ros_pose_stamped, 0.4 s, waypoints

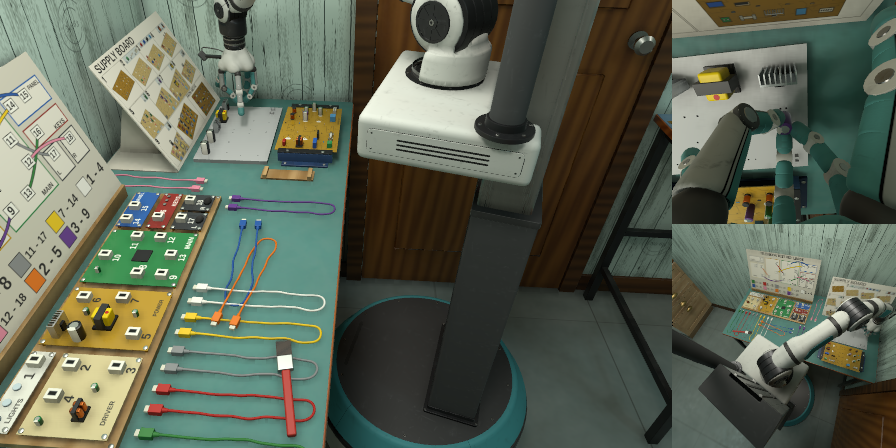R 671 -303 833, 1 0 -100, -69 -73 0, 10, tips 0 -12 146, 104 -34 136, 8 11 146, -8 11 146, -103 -33 138. Base. Camera -31 914 1461, 24 -74 -62, -95 -32 1
pose: {position: {x: 0.6711, y: -0.3028, z: 0.8327}, orientation: {x: -0.929, y: 0.370, z: -0.003, w: 0.001}}
gripper: {position: 0.0101}
thumb: {thumb_x: 0.0000, thumb_y: -0.0120, thumb_z: 0.1459}
index: {index_x: 0.1043, index_y: -0.0337, index_z: 0.1359}
middle: {middle_x: 0.0082, middle_y: 0.0111, middle_z: 0.1461}
ring: {ring_x: -0.0076, ring_y: 0.0111, ring_z: 0.1459}
little: {little_x: -0.1029, little_y: -0.0334, little_z: 0.1378}
base: {forward: 0.0000, left: 0.0000, turn_left: 0.000}

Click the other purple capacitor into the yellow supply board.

pose: {position: {x: 0.6206, y: -0.3000, z: 0.8818}, orientation: {x: -0.927, y: 0.374, z: -0.003, w: 0.001}}
gripper: {position: 0.0000}
thumb: {thumb_x: 0.0000, thumb_y: 0.0089, thumb_z: 0.1315}
index: {index_x: 0.0946, index_y: -0.0305, index_z: 0.1422}
middle: {middle_x: -0.0036, middle_y: -0.0055, middle_z: 0.1335}
ring: {ring_x: 0.0038, ring_y: -0.0046, ring_z: 0.1335}
little: {little_x: -0.0949, little_y: -0.0310, little_z: 0.1424}
